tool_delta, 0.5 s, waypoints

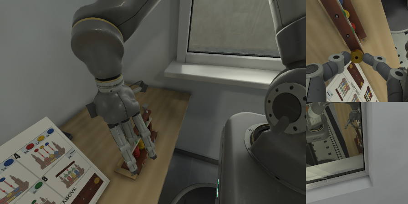R -103 327 274, 0 100 0, 63 0 -78, 21, tips 0 -24 176, 30 99 175, 0 20 178, -30 99 175. Base. Camera 511, -3 59 81, 100 5 0

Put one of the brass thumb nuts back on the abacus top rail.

R500499507500500500486t500507498i500500500m500489496r500500500 B499500500
